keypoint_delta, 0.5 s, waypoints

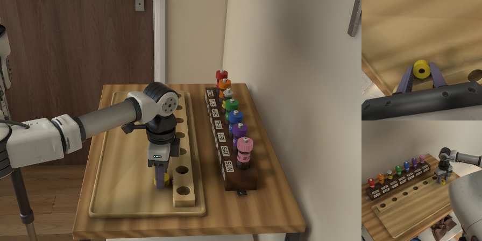R -35 670 813, 1 100 0, 10 0 100, 37. Base. Camera 696, 1 53 85, 100 -2 0

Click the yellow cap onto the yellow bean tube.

R512442518504499535497499464 B500500500
